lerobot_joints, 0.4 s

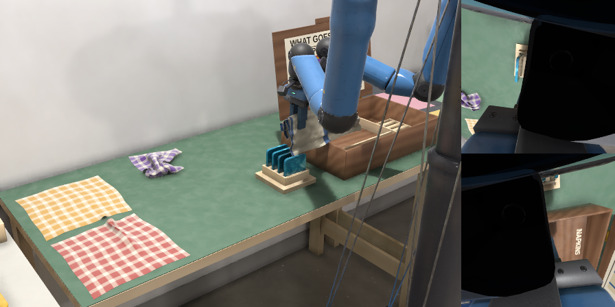R joints -27 4 106 0 -110 -63, 412 -45 1002, 0 0 -100, 100 1 0, 21. L joints -24 2 109 0 -110 -66, 412 68 1003, 1 0 -100, -100 0 -1, 23. Torso joints 845. Base. Camera -823 1216 1678, 74 -53 -42, -59 -81 -1
{"right_j1.pos": -27.2, "right_j2.pos": 4.0, "right_j3.pos": 106.5, "right_j4.pos": 0.0, "right_j5.pos": -110.3, "right_j6.pos": -63.1, "right_grip.pos": 23, "left_j1.pos": -24.2, "left_j2.pos": 2.3, "left_j3.pos": 108.5, "left_j4.pos": -0.3, "left_j5.pos": -110.5, "left_j6.pos": -65.6, "left_grip.pos": 24, "t1.pos": 845.0, "forward.pos": 0.0, "left.pos": 0.0, "turn_left.pos": 0.0}

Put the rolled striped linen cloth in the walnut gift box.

{"right_j1.pos": -27.2, "right_j2.pos": 3.9, "right_j3.pos": 106.6, "right_j4.pos": 0.0, "right_j5.pos": -110.4, "right_j6.pos": -63.1, "right_grip.pos": 19, "left_j1.pos": -24.2, "left_j2.pos": 2.3, "left_j3.pos": 108.6, "left_j4.pos": -0.3, "left_j5.pos": -110.5, "left_j6.pos": -65.7, "left_grip.pos": 20, "t1.pos": 845.0, "forward.pos": -1.1, "left.pos": -8.7, "turn_left.pos": 0.0}
